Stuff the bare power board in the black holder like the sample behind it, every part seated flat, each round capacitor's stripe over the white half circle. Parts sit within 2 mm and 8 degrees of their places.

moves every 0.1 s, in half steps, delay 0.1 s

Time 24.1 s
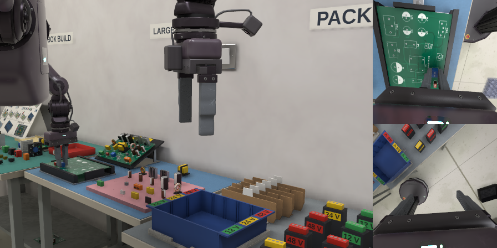C509 R506523402500600500525500403110e440433375 L385594608500600500433500426015e344463599

hold
L498520501
L498524501
hold
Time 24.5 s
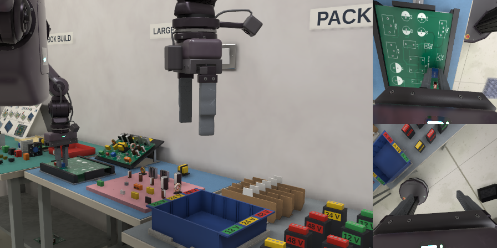C509 R506523402500600500525500403110e440433375 L385595608500600500433500426015e344463599

hold
hold
L498508501
L498500501500502500510
L498500499500502500508
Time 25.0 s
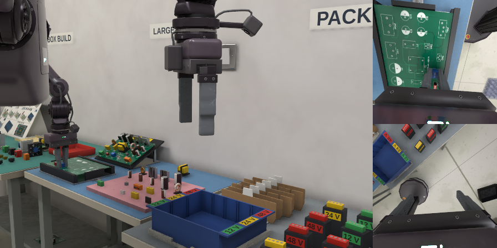C509 R507523403500600500525500403110e440433375 L385595608500600500433500426015e344464599

hold
hold
hold
hold
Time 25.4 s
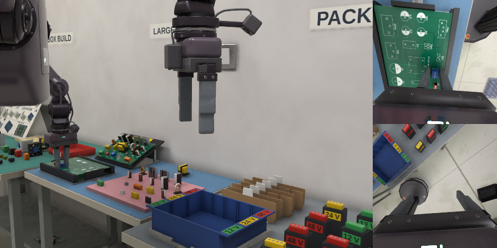C509 R506523403500600500525500403110e440433375 L385595608500600500432500427022e344463599

L500496500
L500484500
L501470498500496500500
L515466487500486500500e483496486
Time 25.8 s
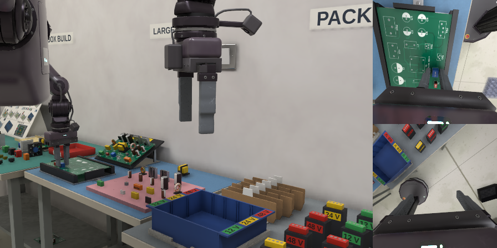C509 R506523403500600500525500403110e440433375 L385593608500600500432500426023e344463599

L534470475500476500500
L560484464500460500500
L580496452500444500500
L594500445500436500500
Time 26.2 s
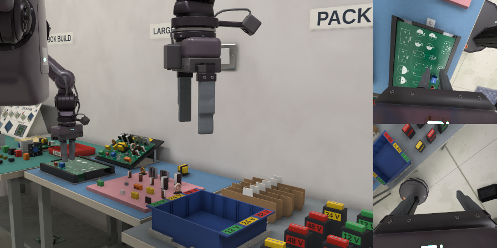C509 R506523403500600500525500403110e440433375 L395588602500600500452500412023e343464598

L599500440500430500500
L602498437500428500500
L600498437500428500500
L600498437500428500500
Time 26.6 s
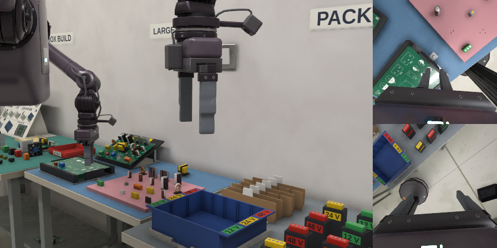C509 R507523403500600500525500403110e440433375 L418588589499600500502500400023e359474609

L600500437500428500500
L601500439499428498500e629534512
L593504442499432498500
L576518453500444500500
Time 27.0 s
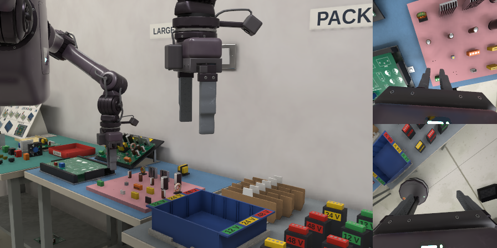C509 R507523403500600500525500403110e440433375 L441588576500600500553500415023e385483615

L552532464500460500500
L529532479500476500500
L510526493
L502516499499496498500
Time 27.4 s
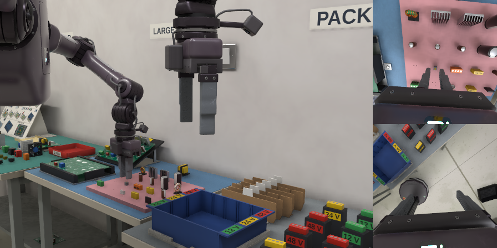C509 R507523403500600500525500403110e439433374 L451594569499600500573501432023e403488613

hold
hold
hold
L498508501
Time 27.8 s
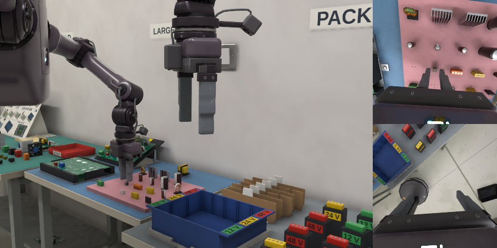C509 R506523403500600500525500403110e440433374 L451596569500600500574500433023e404489612

L498518501
L498518501
L498512501
hold
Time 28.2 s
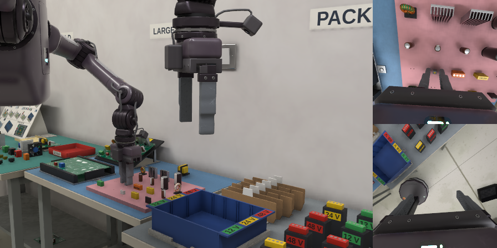C509 R507523403500600500525500403110e440433374 L451599569500600500574500433023e405490612

hold
L498498499500500500484
hold
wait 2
L498500501
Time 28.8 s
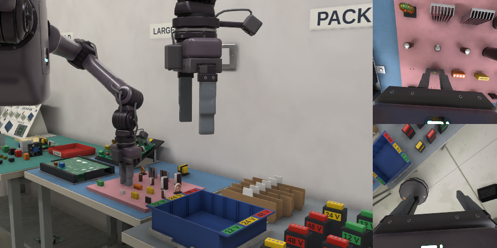C509 R507523403500600500525500403110e440433374 L451600569500600500574500433019e405491612

hold
L498498501
L498490501
L498480501500500500497
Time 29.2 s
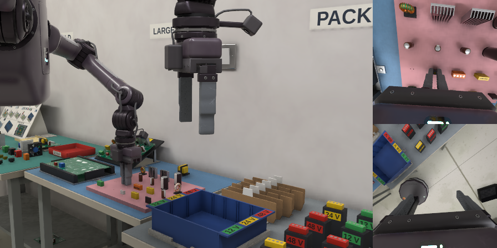C509 R507523403500600500525500403110e440433374 L451599569500600500574500433009e405491612

L498470501500500500497
L498464501500500500497
L498466501500500500497
L498474501
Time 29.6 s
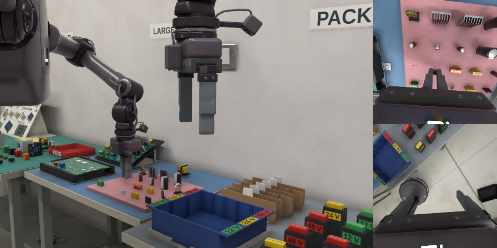C509 R507523403500600500525500403110e440433374 L451593569500600500574500433009e403489613

L498486501
hold
hold
hold
L498494499
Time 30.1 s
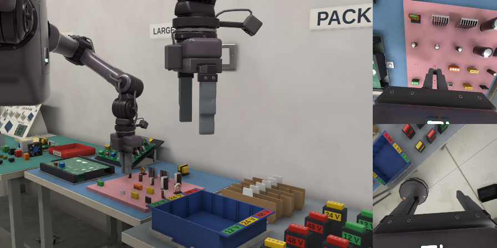C509 R507523403500600500525500403110e440433374 L452590569500600500574500433009e402487613

L496490501
L488490508
L473494516
L451498531
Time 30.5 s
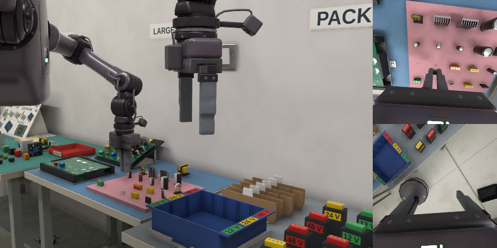C509 R507523403500600500525500403110e440433374 L451589570500600500574500433009e400487613

L429500544500502500500
L412500555
L400500563
L396498566
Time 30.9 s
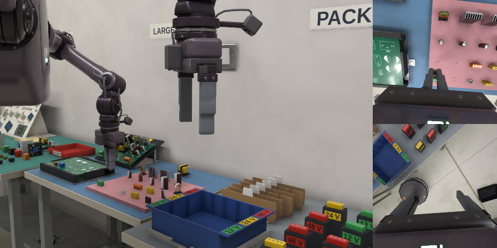C509 R506523403500600500525500403110e440433374 L434588581500600500574500432009e383482615

L396500566
L400500565e393460460
L407500560e413466459
L424506547e438472466
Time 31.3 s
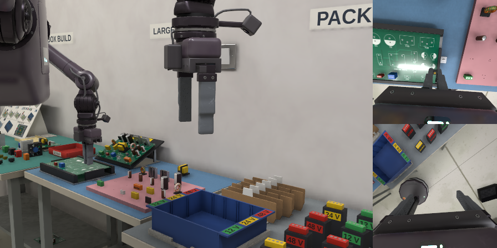C509 R506523403500600500525500403110e440433374 L411588595500600500574500432009e357473608

L442514536e467484478
L468520520
L486520508
L494510502
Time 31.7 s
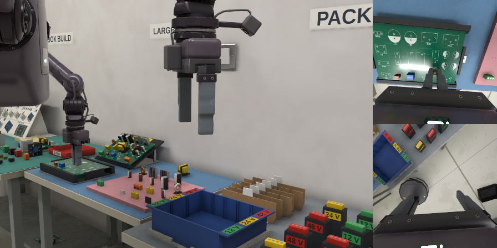C509 R506523403500600500525500403110e440433375 L401591601500600500573500432009e348469603

hold
hold
hold
L500500500
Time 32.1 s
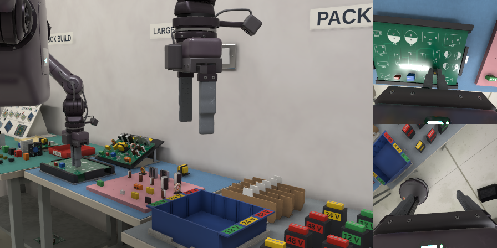C509 R506523403500600500525500403110e440433375 L400593601500600500574500432009e349469603

hold
L500504500
L499506498
L497504497
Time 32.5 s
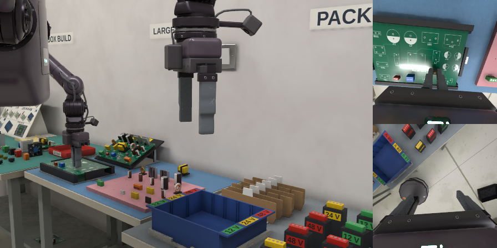C509 R506523403500600500525500403110e440433375 L401593602500600500574500432009e349469603

L494504493
L494508495
L497512497
L498508499
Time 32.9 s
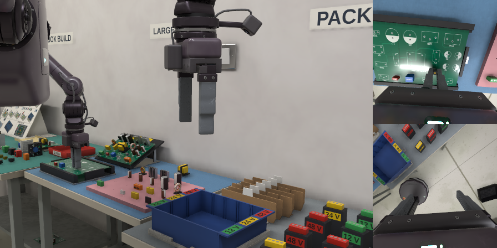C509 R506523403500600500525500403110e440433375 L400594601500600500574500432009e349469604

hold
hold
L498502499500500500508
hold
hold
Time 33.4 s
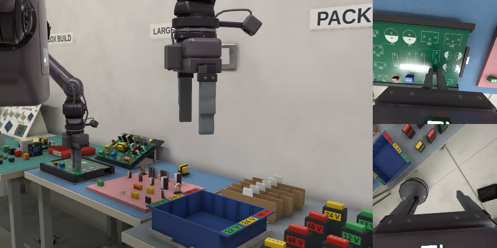C509 R506523403500600500525500403110e440433375 L400595601500600500574500432009e350470604

hold
hold
hold
L499492498
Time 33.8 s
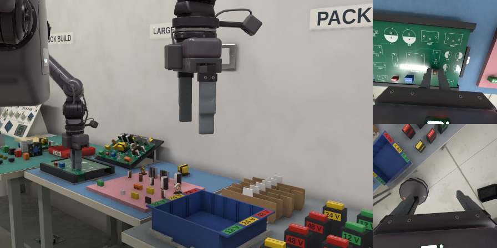C509 R506523403500600500525500403110e440433375 L400595601500600500574500432017e350470604

L499478498
L506472492500508500500
L519474478500520500500
L538482458500534500500
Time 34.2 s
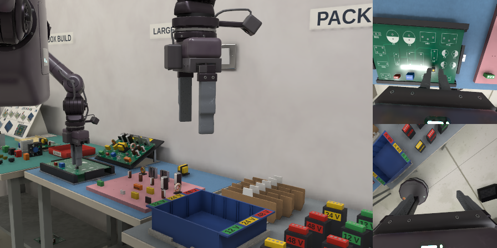C509 R506523403500600500525500403110e440433375 L402591600500600500570500429017e348469603

L557492438500550500500
L571498423500562500500
L579500414500570500500
L581500412500574500500
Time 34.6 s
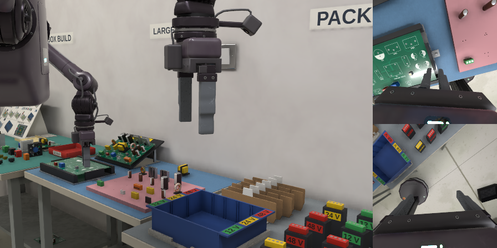C509 R506523403500600500525500403110e440433375 L416589586500600500536500407017e359473609

L581498412500574500500
L582498409499572498500e637546512
L582500409500572500500e650538500
L579498414500572500500
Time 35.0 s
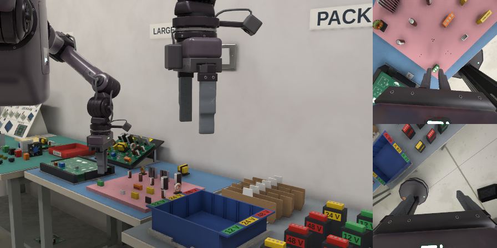C509 R507523403500600500525500403110e440433375 L434589566500600500480500402017e385484615

L574500418500568500500
L561506432499556498505
L544518450499540498500
L523526470500522500500
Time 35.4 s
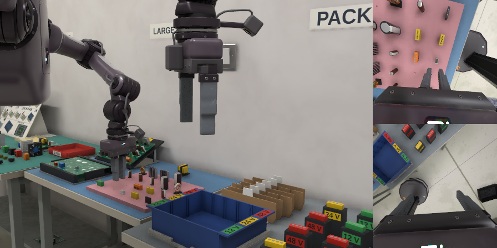C509 R507523403500600500525500403110e440433374 L450590550500600500438500422017e413491609

L507528490500510500500
L500520500
hold
hold
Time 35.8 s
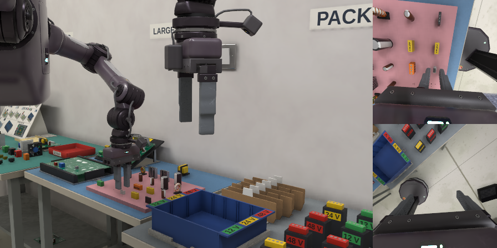C509 R506523403500600500525500403110e439433374 L452596548500600500432500427022e420494606

L498500501
hold
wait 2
L498510501
L501518502
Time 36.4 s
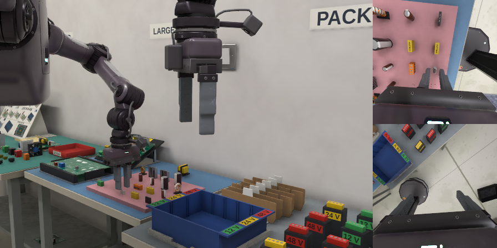C509 R507523403500600500525500403110e440433374 L452596548500600500432500426022e419495606

L501518502
L498512501500500500478
hold
hold
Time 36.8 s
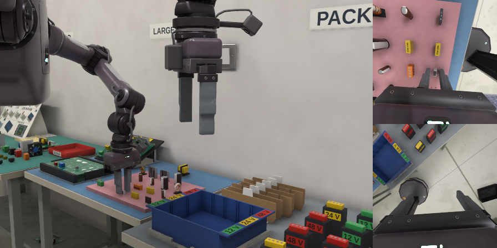C509 R507523403500600500525500403110e440433374 L452599548500600500432500426022e420496605

L498500501
hold
hold
L498498501
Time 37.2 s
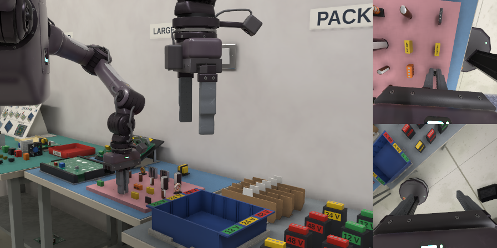C509 R507523403500600500525500403110e440433374 L452599548500600500432500426007e420496605

L499484502
L497466503500496500500
L488450508500486500500
L480446516500474500500
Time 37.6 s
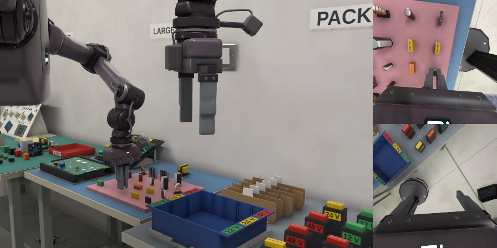C509 R507523403500600500525500403110e440433374 L452595548500600500434500425007e419495606

L467466528500456500500
L459486537500440500500
L450498542498430501500
L446500545498424501500e426480519
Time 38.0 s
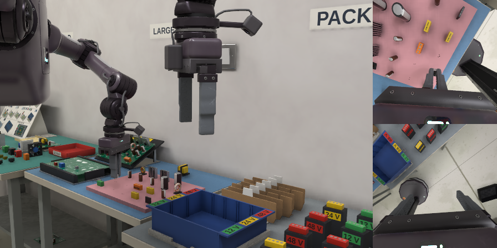C509 R506523403500600500525500403110e440433374 L445588554500600500466500406007e409491611

L447500547500422500500
L447500547502422499500
L446500545500424500500
L446500545500424500500
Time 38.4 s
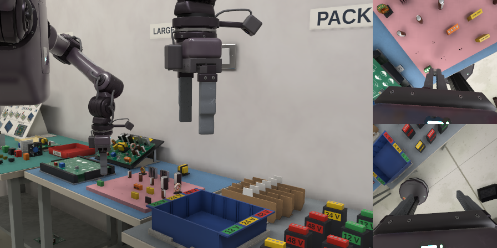C509 R506523403500600500525500403110e440432374 L433588564500600500526500403007e391486614

L446500545500424500500
L446500545500424500500
L446498545500422500500
L446498545500422500500
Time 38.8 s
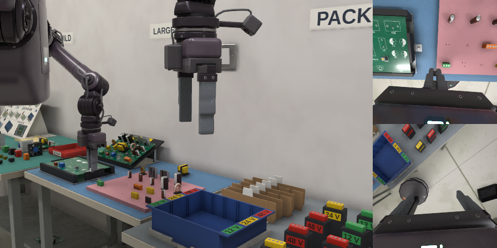C509 R506523403500600500525500403110e440432374 L421588574500600500575500434007e373480613

L446500545500424500500e431470478
L448500544500424500500e434474473
L448500544500422500500
L446500545500424500500
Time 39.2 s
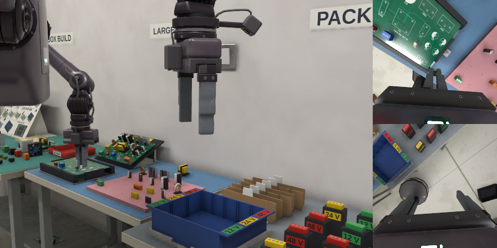C509 R506523403500600500525500403110e440433375 L410588584500600500599500488007e357472608

L447500547500424500500
L446500545500424500500e451480466
L448500542500428500500e455486467
L455500538500434500500e465492473
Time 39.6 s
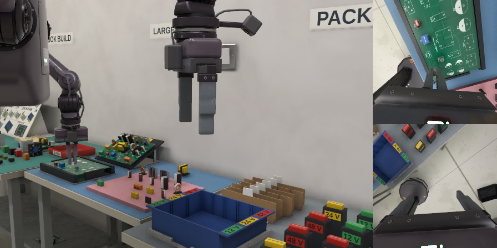C509 R506523403500600500525500403110e440433375 L398589594500600500589500545007e346466601

L465506529500450500500
L476514517500466500500
L488518510500482500500
L497518503
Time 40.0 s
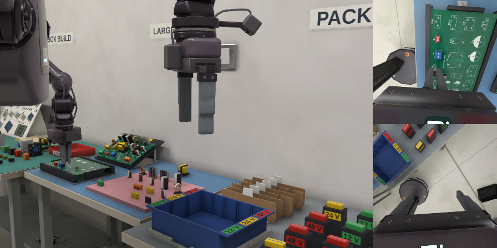C509 R506523403500600500525500403110e440433375 L391591600500600500568500573007e341465597

L498510501
hold
hold
hold
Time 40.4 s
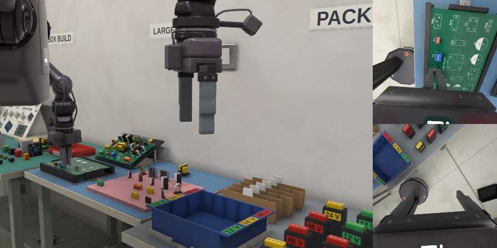C509 R507523403500600500525500403110e440433375 L391593600500600500568500573007e342466598

hold
hold
L499504498
L499508498
L496506501
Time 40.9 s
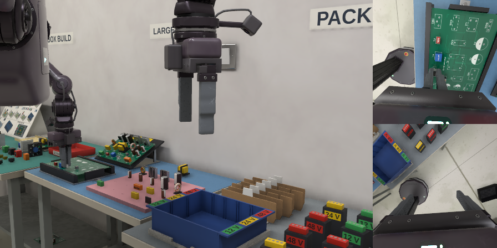C509 R506523403500600500525500403110e440433375 L391593600500600500568500573007e342466598

L493504504
L495508504
L496512501
hold
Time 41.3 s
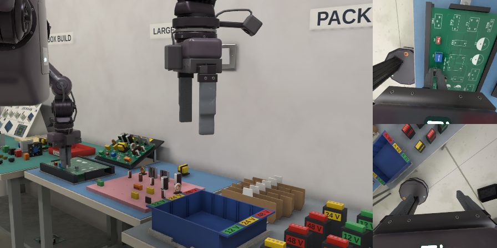C509 R507523403500600500525500403110e440433375 L391593600500600500568500573007e343466599

hold
hold
L498506501
L498502501
L496502501
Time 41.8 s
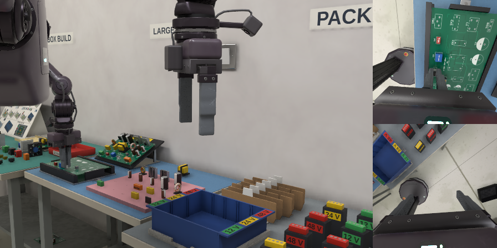C509 R507523403500600500525500403110e440433375 L391593600500600500568500573007e343466599

L494502502
hold
hold
L498504501
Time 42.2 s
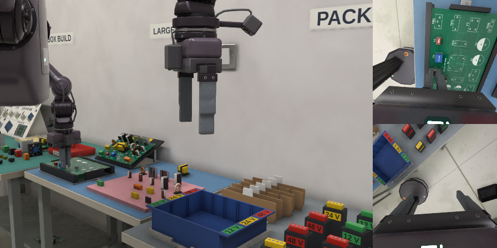C509 R507523403500600500525500403110e440433375 L391594600500600500568500573007e343466598

L498508499
hold
hold
hold
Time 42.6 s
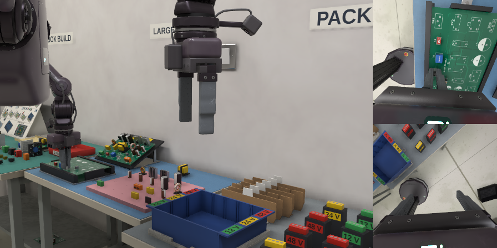C509 R506523403500600500525500403110e440433375 L391594600500600500568500573007e343466599

hold
L498500501500500500510
L498500501500500500508
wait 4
L499492498
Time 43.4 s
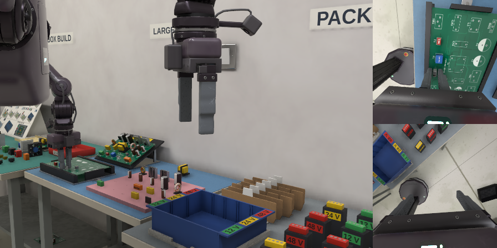C509 R506523403500600500525500403110e440433375 L390595600500600500568500573015e343466599

L499478498
L508470491
L520470477
L541480461e512516511
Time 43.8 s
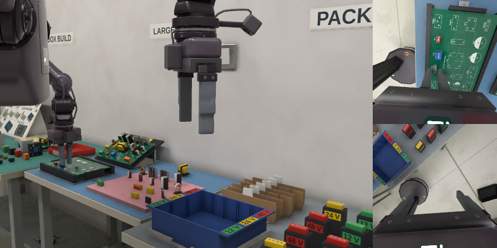C509 R506523403500600500525500403110e440433375 L392590599500600500568500573015e341465597

L561492445
L578498431
L586498423
L589498420
